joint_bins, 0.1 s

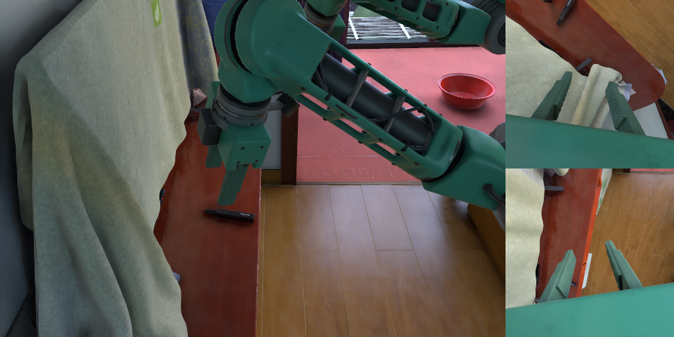R joints -8 -57 57 117 107 131 -152, 307 -295 239, 23 -39 -89, -96 -26 -13, 52. L joints -15 -4 41 88 135 137 158, 492 75 255, 25 -19 -95, -17 96 -24, 59. Torso joints 352. Base. Camera 494 571 664, -8 -78 -62, -99 13 -4

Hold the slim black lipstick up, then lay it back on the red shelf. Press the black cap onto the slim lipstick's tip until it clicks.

117 127 119 129 123 108 134 83 125 121 124 138 136 109 119 77 128 128 128 128
